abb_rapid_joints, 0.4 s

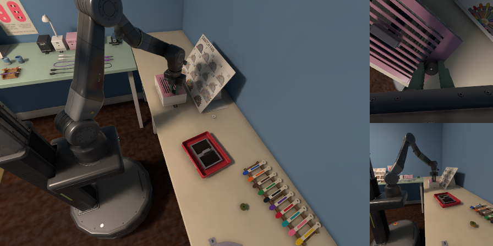R joints -29 38 85 0 56 168, 529 184 96, 0 0 -100, 65 -76 0, 24. Torso joints 411. Base. Camera 265 -517 749, 28 56 -78, 93 -37 7
MoveAbsJ [-28.9,38.2,85.5,0.0,56.2,168.0], vmax, fine, tool0;
g_MoveTo 24.0;
Set_torso [411.3];
Set_base [0.0,0.0,0.0];

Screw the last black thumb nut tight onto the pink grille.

MoveAbsJ [-28.9,38.3,85.3,-0.1,56.2,169.1], vmax, fine, tool0;
g_MoveTo 37.0;
Set_base [0.0,0.2,0.0];
